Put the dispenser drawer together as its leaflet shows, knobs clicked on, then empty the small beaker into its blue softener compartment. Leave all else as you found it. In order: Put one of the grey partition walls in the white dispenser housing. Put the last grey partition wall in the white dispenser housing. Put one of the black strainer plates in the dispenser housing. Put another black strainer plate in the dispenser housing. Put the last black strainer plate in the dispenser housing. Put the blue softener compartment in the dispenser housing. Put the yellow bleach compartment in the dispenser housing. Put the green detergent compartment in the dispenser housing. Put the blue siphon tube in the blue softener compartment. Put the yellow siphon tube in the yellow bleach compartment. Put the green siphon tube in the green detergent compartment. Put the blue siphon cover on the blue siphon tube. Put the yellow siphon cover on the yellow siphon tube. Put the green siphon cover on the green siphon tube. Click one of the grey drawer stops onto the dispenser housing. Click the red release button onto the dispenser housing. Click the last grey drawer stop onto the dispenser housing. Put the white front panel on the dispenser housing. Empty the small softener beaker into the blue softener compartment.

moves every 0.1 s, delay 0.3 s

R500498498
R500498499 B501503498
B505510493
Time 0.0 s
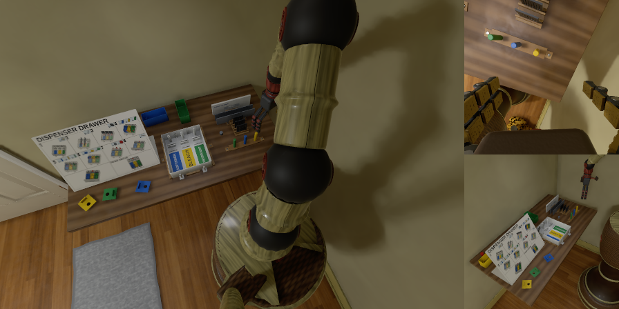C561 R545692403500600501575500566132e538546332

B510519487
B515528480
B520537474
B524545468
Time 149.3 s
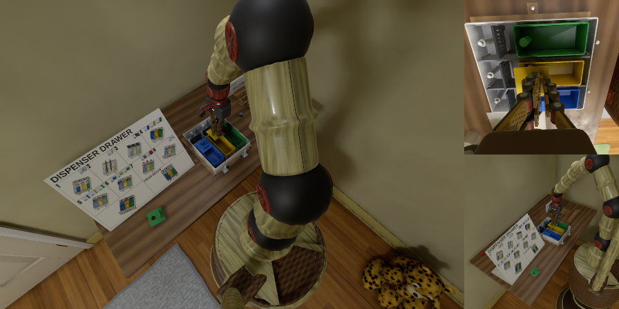C561 R489684383494600494567500426005e518540318

R501503499
R501508499
R501511498
R500510498
R500507498
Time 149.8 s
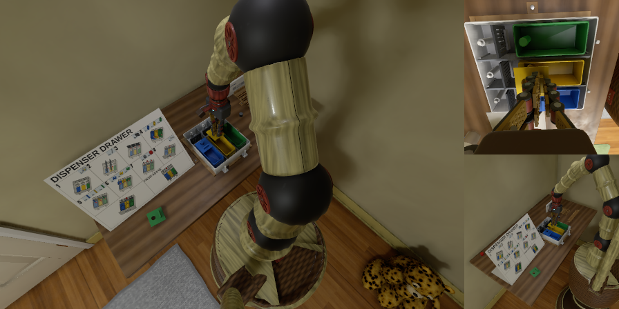C561 R489685383494600494567500426005e517540319

R501504498
R501501499
R502500500
R502499501501500499500
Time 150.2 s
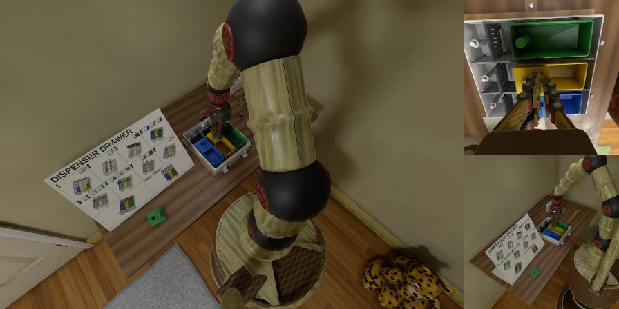C561 R489690382494600494567500426005e516542321

R502499500501500498500
R500500499502500497500
R499501498504500496500
R498501498504500496500
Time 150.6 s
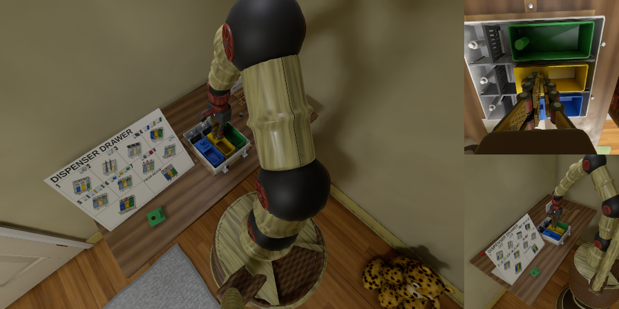C561 R490691383494600495567500426005e516543322

R498501498
R499501499501500499500
hold
R500500499
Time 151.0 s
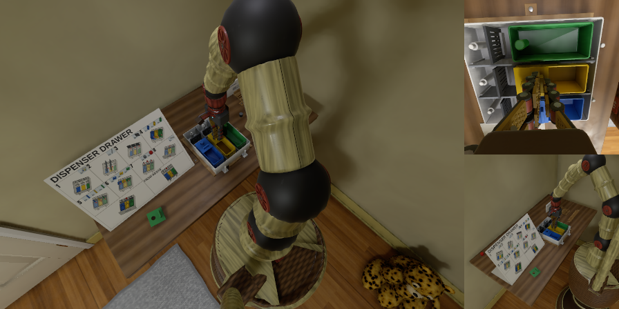C561 R490692382499600499567500426005e515542320

hold
hold
R501500499500500500510
R501501499500500500509
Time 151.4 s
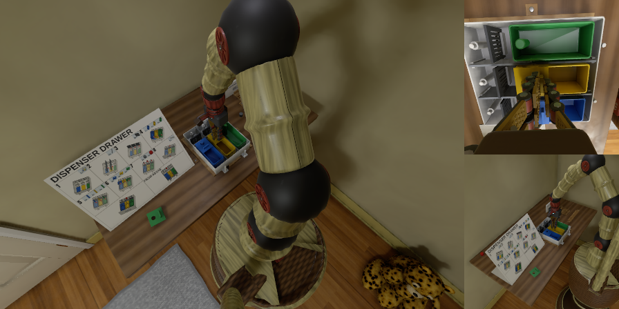C561 R489692383500600500567500426005e514543320

hold
hold
hold
R500498499
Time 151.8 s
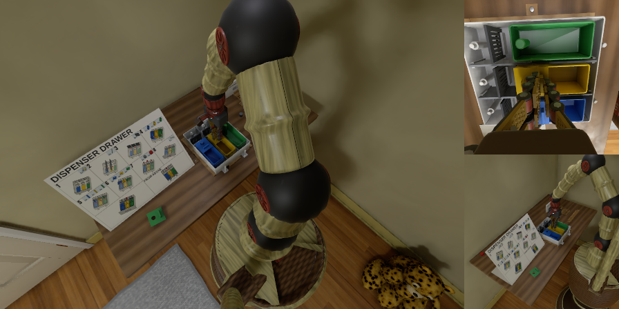C561 R489692383500600500567500426005e514543320

R500490499
R500483498500500500505
R498480496500499500500
R495481491500497500500
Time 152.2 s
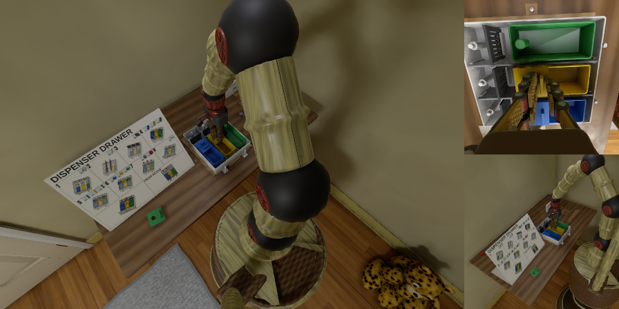C561 R489693382500600500567500426015e514543320

R489487483500493500500
R483492474500489500500
R475495463500484500500
R470495455500480500500
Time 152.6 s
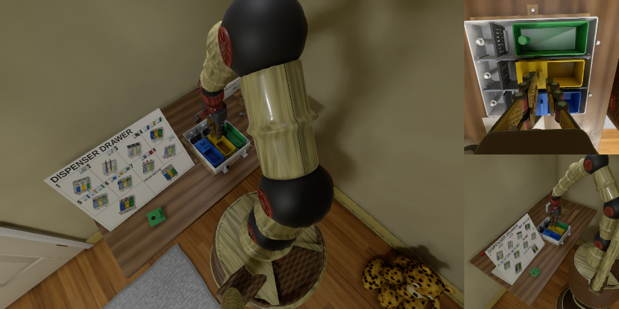C561 R488686381500600500569500427015e515540315

R466495449499478500500
R464495447499477501500
R463498447499477501500
R464501446499476501500
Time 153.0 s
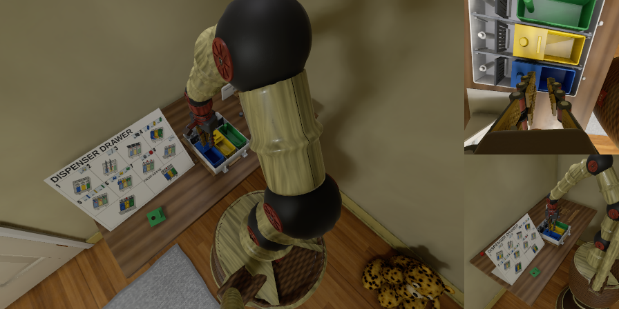C561 R478684367501600501583500444020e514537306

R464504446499476501500
R464506447499477501500
R464509448498477501500
R465511448498477501500
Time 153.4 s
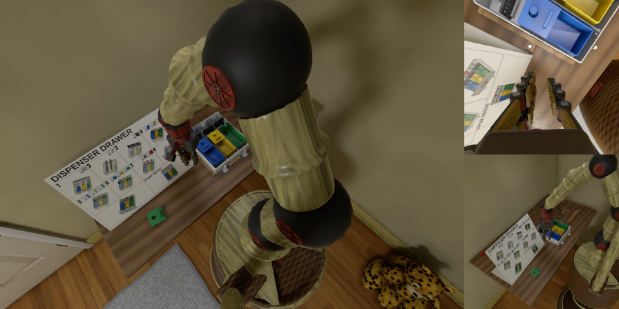C561 R462683345501600501597499475020e511535296

R465513449498477501500
R467513451498478501500
R472512458498482501500
R477509466499485502500
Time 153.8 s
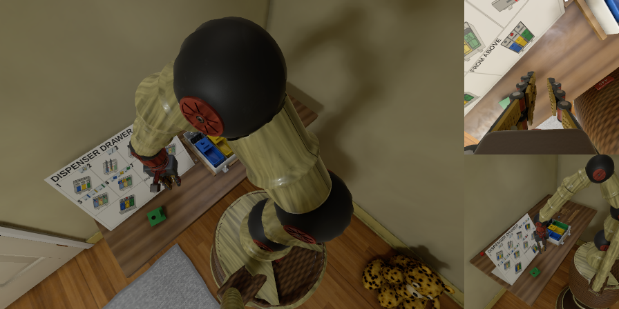C561 R447687322501600501600499509020e504536291

R484506476499489502500
R490503485499493501500
R496501493
hold
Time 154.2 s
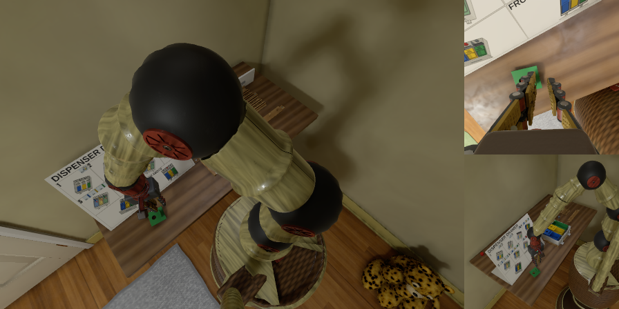C561 R435693304501600501593499536020e495539287

R501499500499500501500
hold
hold
hold
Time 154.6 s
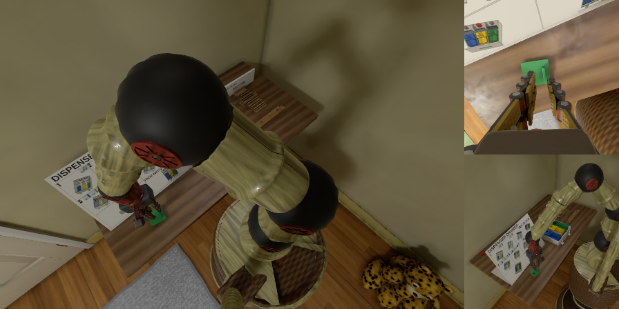C561 R432694300501600501591499542020e493540286

hold
hold
R502498500
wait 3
R502505501500498500500
R503511502500495500500
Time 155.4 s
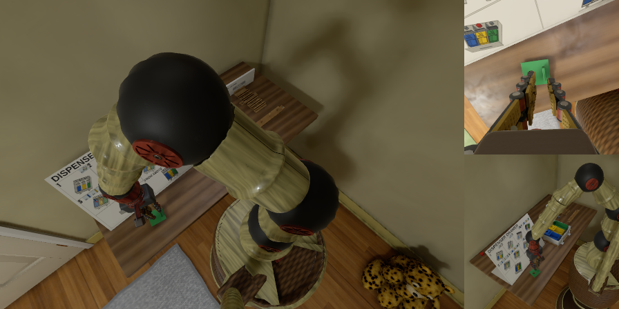C561 R432694300500600500591500542020e493540286

R504518503500493500500
R503521503500493501500
R503520501500496500500
R502514500500498500480
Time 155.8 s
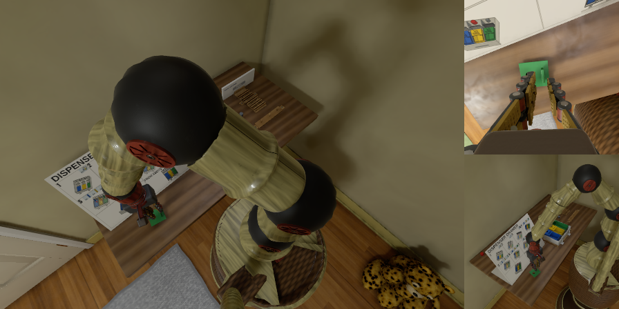C561 R432697301500600500589500546020e491542287

R501507500
R502503500
hold
hold
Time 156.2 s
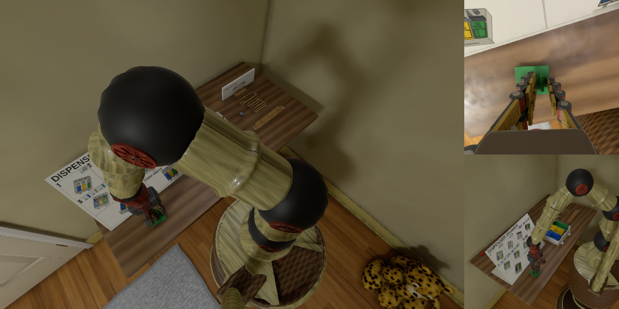C561 R433706301501600500586500551020e485546289

hold
hold
hold
hold
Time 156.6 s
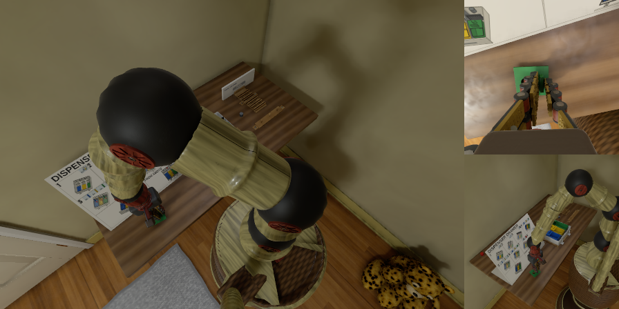C561 R433706301500600500586500551007e484546289

hold
R501491501
R503483502500501500500
R508479508500504500500
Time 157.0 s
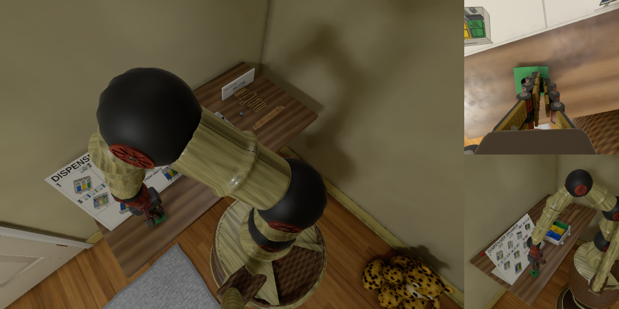C561 R433706301500600500586500551005e484546289

R513480515500507500500
R520479526499511500500
R527479534499514500500
R532476542499517499500
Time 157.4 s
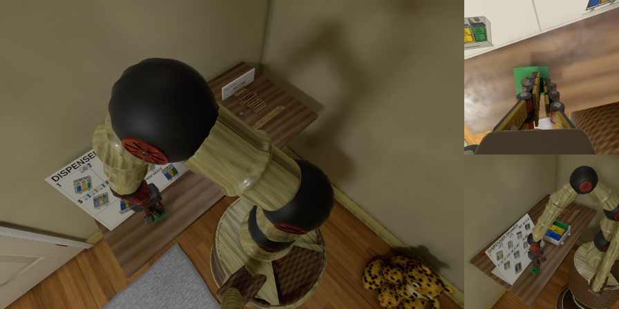C561 R435700304500600500588500547005e489543289

R536474546500519499500
R537473548500521499500
R539475549500521499500
R539477550500521498500
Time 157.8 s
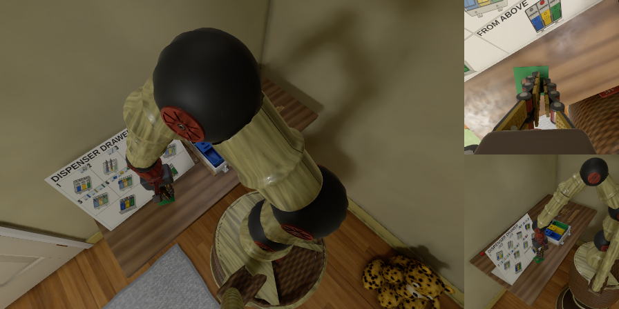C561 R446691319499600497596501527005e500538292

R539481551500521498500
R539486552500522499500
R540491553500522499500
R541495553500522499500
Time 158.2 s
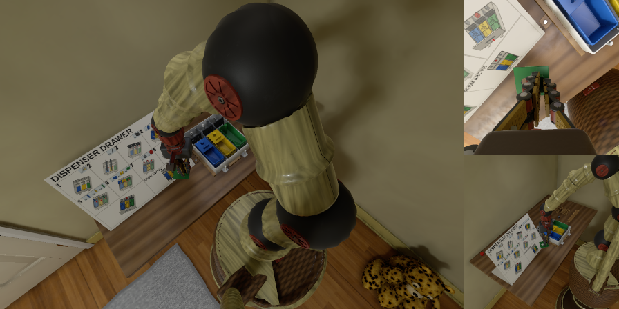C561 R462681340498600496600501497005e512534294

R542499553499522499500
R541503553500523499500
R540506553500522499500
R538507550500521499500
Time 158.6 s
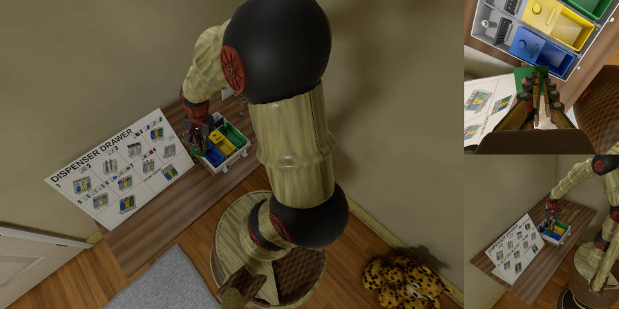C561 R478678362496600494594501465005e517534301

R535506545500519499500
R529505536501516499500
R521504527501512499500
R513505516501507500500
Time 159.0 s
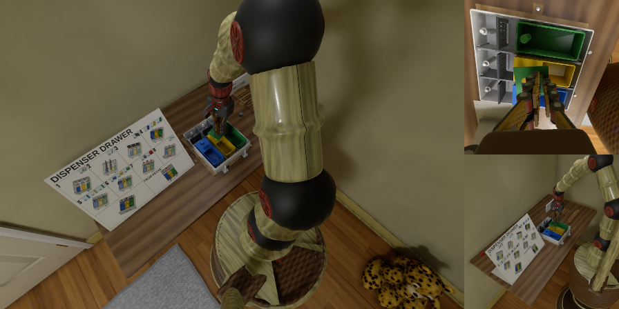C561 R494681383494600493578500437005e519538314

R506506508500504500500
R502504502
R501500500
hold
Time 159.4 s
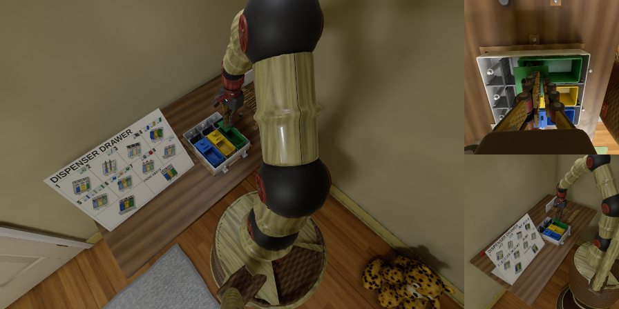C561 R502683393493600494568500426005e522541323

R500498499
hold
hold
hold
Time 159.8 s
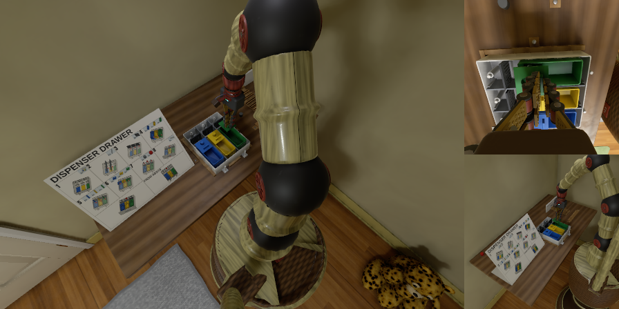C561 R502684394494600494567500426005e522542324

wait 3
R499498498
hold
hold
R500498498
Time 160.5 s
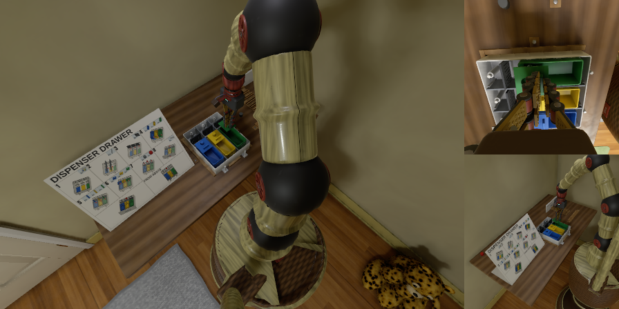C561 R502684394494600494567500426005e522542325

hold
R500499498
R500504499
R501509499
R501511498
R500510498
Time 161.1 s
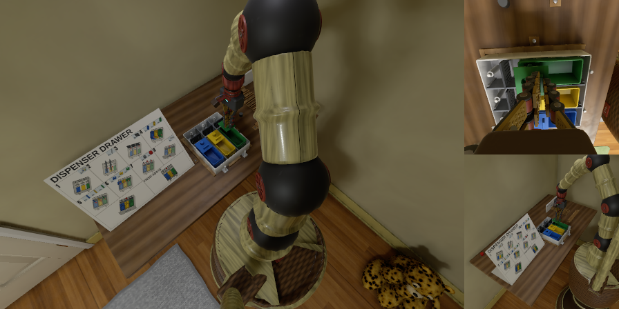C561 R502684394494600494567500426005e522542324

R500506497
R500503498
R501501499
R502500500
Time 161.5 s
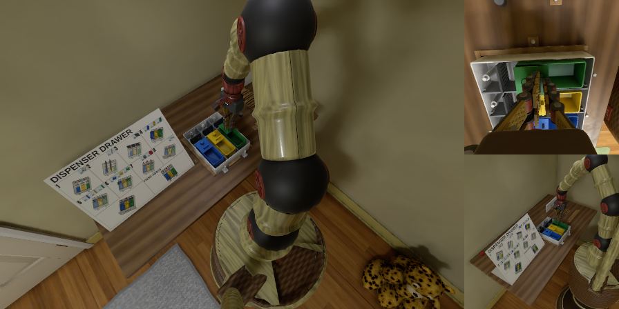C561 R502689394494600494567500426005e521544327

R502499500501500500500
R501499500502500499500
R500500499503500497500
R499501498503500496500
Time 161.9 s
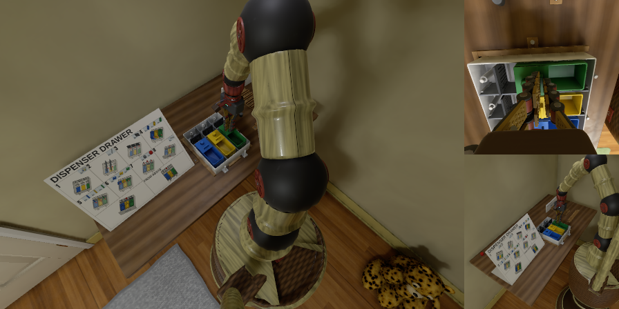C561 R503690394494600494567500426005e521545328

R498501497503500496500
R498501497503500497500
R498501498
hold
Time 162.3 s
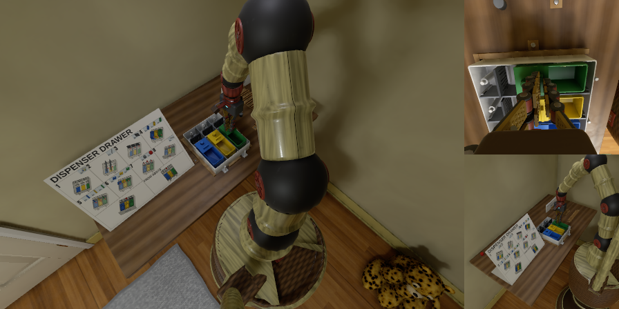C561 R503691394497600498567500426005e520544327

hold
hold
hold
R500499499500500500510
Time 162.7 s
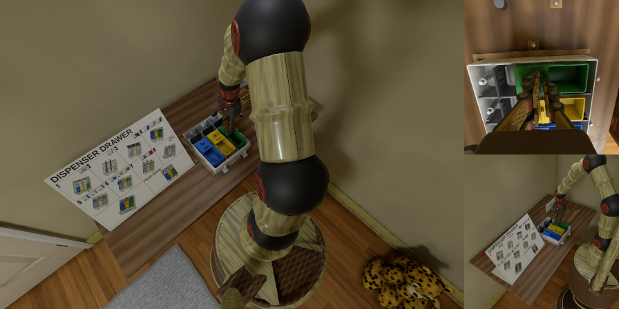C561 R502692394500600500567500426005e519544326

R500500499500500500509
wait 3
R500498499
R500490499
R500483499500500500519
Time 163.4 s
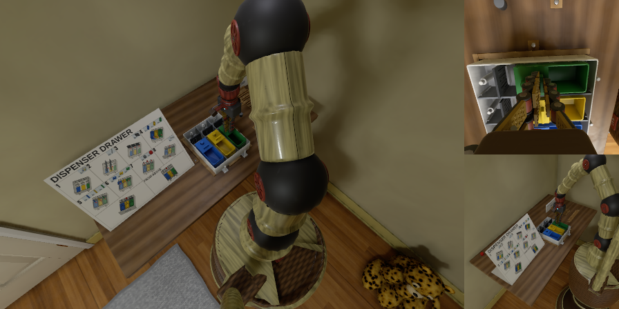C561 R502692394500600500567500426008e519545327

R496480501
R491482503
R481487509
R471492514
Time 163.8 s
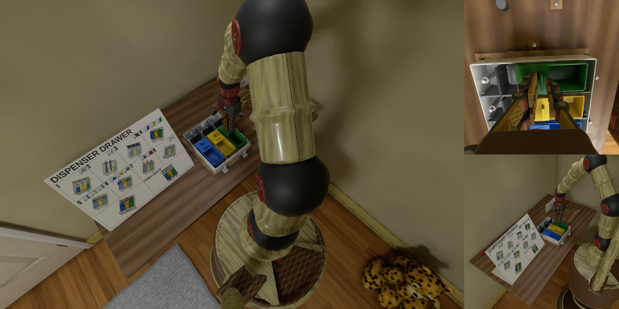C561 R502689394500600500567500426015e520543324

R460495520500499501500
R452495524
R445494525
R441494522
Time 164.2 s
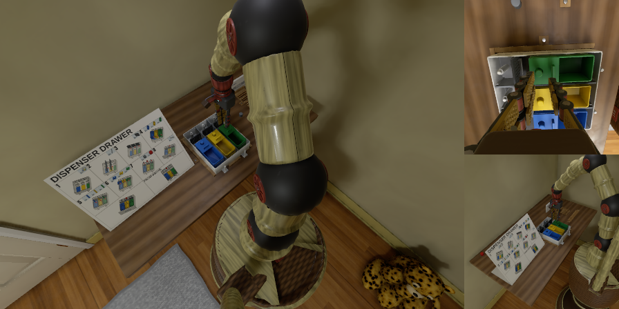C561 R494684398500600500567500426028e517543325

R438494516501500502500
R436495508
R435495499
R436496491501500502500
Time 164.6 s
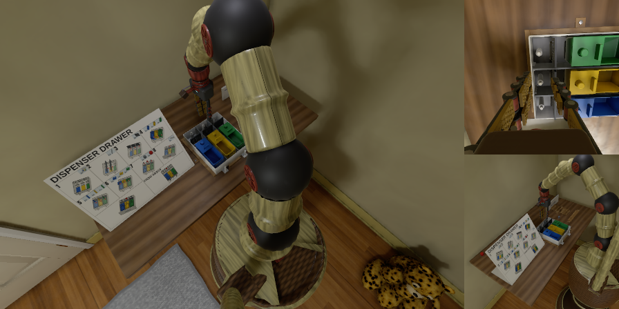C561 R472682408499600499567500426034e506549332

R437498484
R438498479500500502500
R438498477500500502500
R439499477
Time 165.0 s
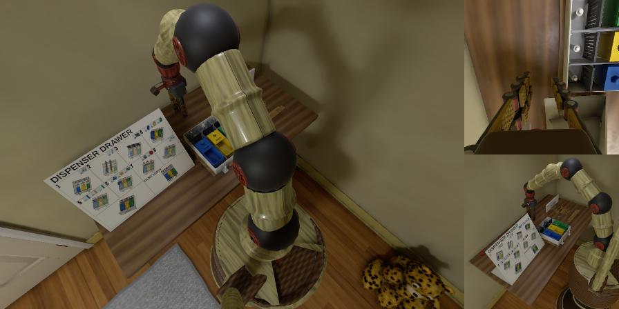C561 R444681408498600500567501426034e494554335

R439499478500500502500
R439499478500500503500
R440498478
R441498478
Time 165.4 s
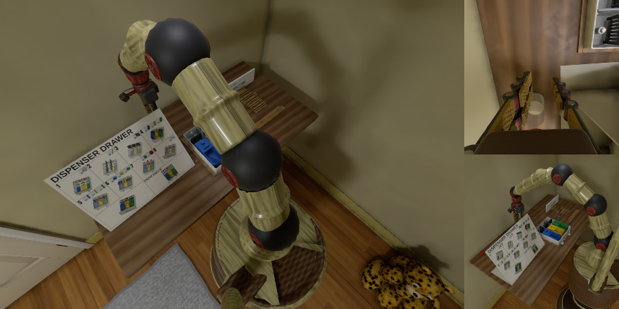C561 R418681400497600500567502426034e481559332

R444499479500500502500
R449501481
R459507485500500502500
R469515489
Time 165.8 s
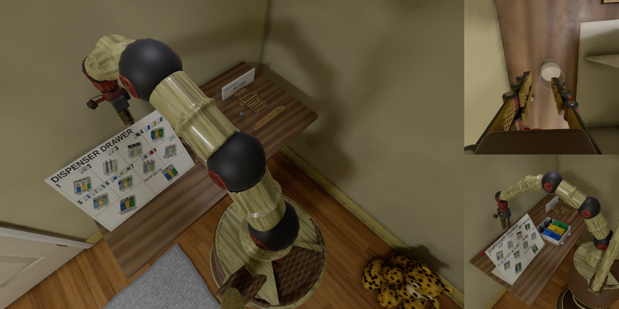C561 R392681390495600500567503426034e468566330

R482525493
R491529496
R498525498
R500516500
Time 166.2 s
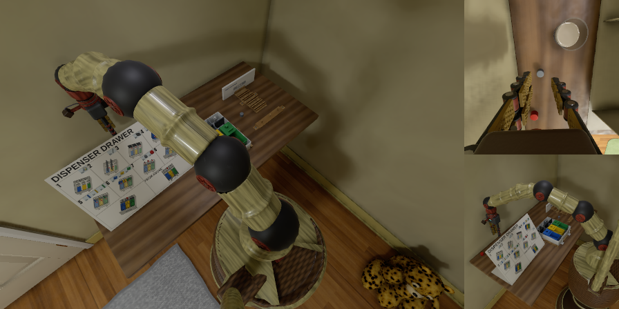C561 R373684384494600500567504426034e458575328

R502507500
hold
hold
hold
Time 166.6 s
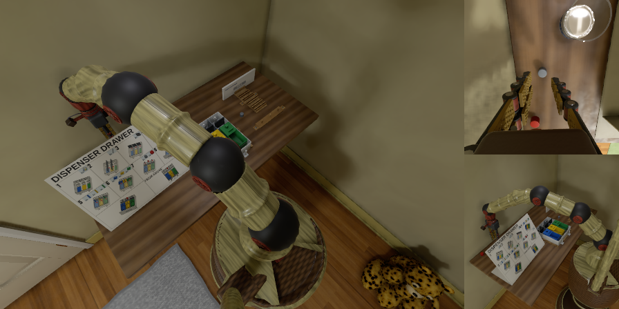C561 R370695382494600500567504426034e454581329

hold
R502499501
R503498501
hold
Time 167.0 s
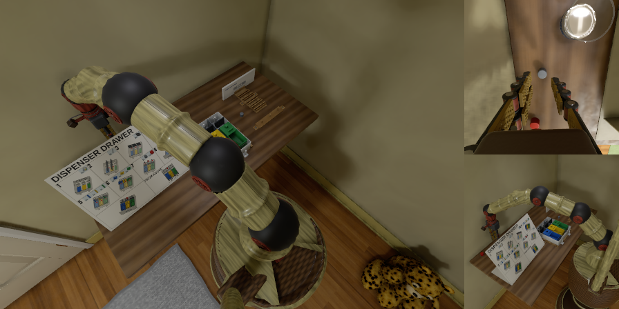C561 R370696383493600500567505426034e454582329

hold
hold
R502504500
R502510500
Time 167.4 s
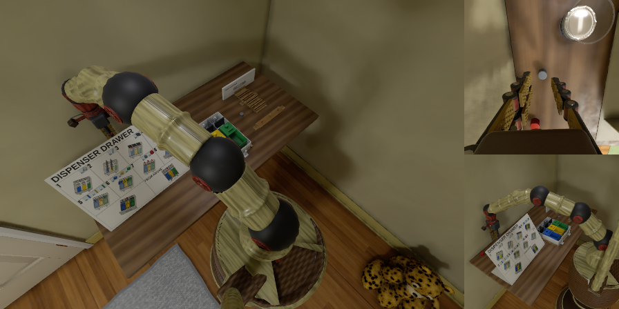C561 R370696383493600500567505426034e454581330

R502517500
R501518500
R502517500
R502512499500500501466
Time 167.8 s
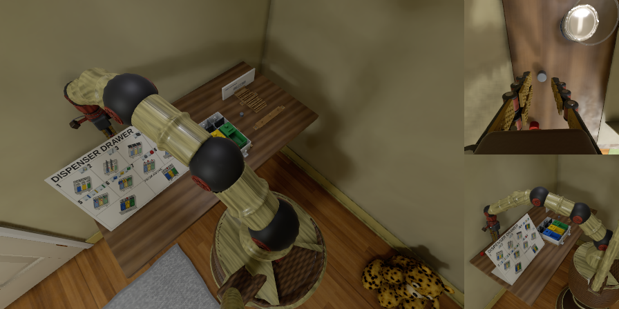C561 R370699383494600500567504426034e454583330

R502506499
R502502500
hold
hold
